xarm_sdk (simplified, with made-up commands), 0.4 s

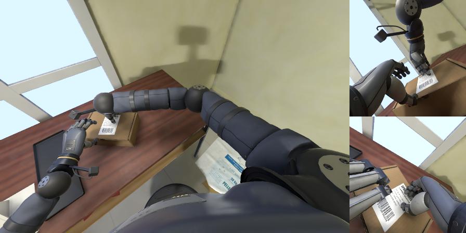R 540 181 912, -1 9 -100, 97 24 1, 24, tips 15 27 125, 21 66 126, 4 66 124, -13 67 122, -28 69 109. L 471 246 939, 72 -17 -67, -65 16 -74, 60, tips 18 -4 122, 21 -79 125, 4 -79 125, -13 -80 122, -28 -82 110. Base. Head -16 54. Camera 119 -21 1406, 56 -16 -81, -28 -96 0
right.set_servo_cartesian([540.2, 181.1, 912.1, 179.6, -5.2, 104.0])
right.set_gripper_position(215)
right.move_thumb(14.8, 26.7, 124.6)
right.move_index(21.0, 66.3, 125.5)
right.move_middle(4.2, 65.7, 124.3)
right.move_ring(-12.5, 67.2, 122.0)
right.move_little(-27.7, 68.5, 109.2)
left.set_servo_cartesian([471.4, 246.5, 939.0, -132.0, 0.3, -103.1])
left.set_gripper_position(530)
left.move_thumb(17.8, -4.4, 121.6)
left.move_index(21.4, -79.4, 125.1)
left.move_middle(4.0, -79.3, 125.1)
left.move_ring(-12.5, -79.5, 121.9)
left.move_little(-27.8, -81.9, 109.6)
base.move(0.0, 0.0, 0.0)
head.move(-16.1, 54.1)

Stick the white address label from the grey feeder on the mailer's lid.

right.set_servo_cartesian([539.9, 180.7, 904.3, 179.8, -5.2, 104.0])
right.set_gripper_position(218)
right.move_thumb(14.8, 27.8, 123.6)
right.move_index(21.0, 66.4, 125.6)
right.move_middle(3.2, 66.6, 126.5)
right.move_little(-27.6, 68.4, 109.1)
left.set_servo_cartesian([446.8, 304.6, 952.6, -125.8, 0.1, -98.9])
left.set_gripper_position(449)
left.move_thumb(15.1, -14.1, 124.0)
left.move_middle(4.1, -79.3, 125.0)
left.move_ring(-12.5, -79.7, 121.9)
left.move_little(-27.6, -81.3, 109.5)
